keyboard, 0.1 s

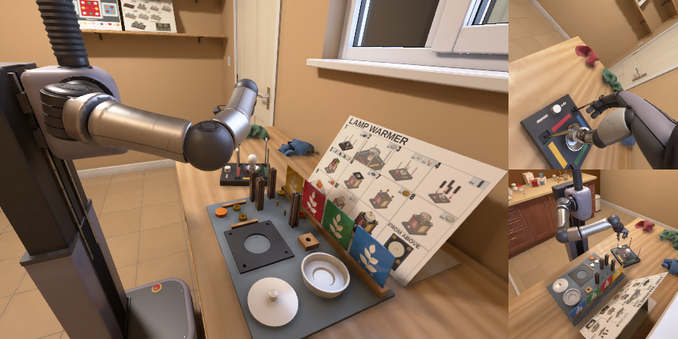R -51 286 769, 0 100 0, -18 0 98, 29, tips 12 18 105, 20 60 105, 5 60 105, -9 34 55. Base. Camera 458, 1 47 88, 100 -2 0

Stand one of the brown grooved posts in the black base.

> d10 f3 s23 q2
